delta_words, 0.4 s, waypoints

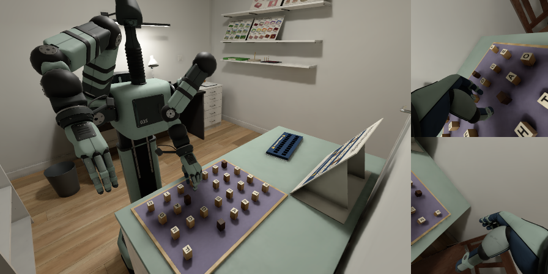R -224 259 340, 0 100 0, 67 0 -74, 81, tips 13 -10 103, 18 89 104, 3 90 105, -11 90 102. L -55 474 550, 1 100 0, -59 1 80, 20, tips 13 -17 104, 13 -62 105, 5 -37 63, -8 -34 56. Base. Camera 561, 0 45 89, 100 1 0

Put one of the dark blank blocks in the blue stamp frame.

R right 0 tipaway 0 L left 16 down 1 near 12 tipaway 0 open 1t500500500i500500500m500500500r500500500 B500500500
